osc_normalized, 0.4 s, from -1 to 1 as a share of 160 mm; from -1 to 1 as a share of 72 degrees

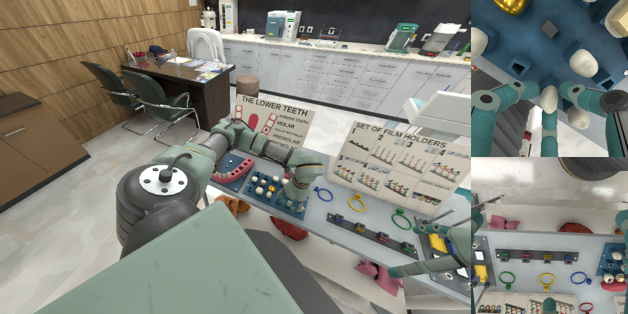R 436 -120 256, 0 0 -100, 0 100 0, 142, tips 0 -82 147, 71 41 147, -71 41 147. L 443 194 36, 0 0 -100, 99 12 0, 25, tips 0 20 147, 18 -11 146, -18 -10 146. Base. Head 54 46. Camera 73 66 647, 40 57 -72, 81 -58 0

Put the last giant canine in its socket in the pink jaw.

[0.000, 0.000, 0.000, 0.000, 0.000, 0.000, -1.00, 0.000, 0.000, 0.000, 0.000, 0.000, 0.000, 0.000, 0.000, 0.000, 0.003, -0.002, -0.002, 0.000, 0.000, 0.000, 0.77, 0.000, -0.033, -0.002, -0.015, 0.010, 0.001, 0.018, 0.011, 0.000, 0.000, 0.000, 0.000, 0.000, 0.000]
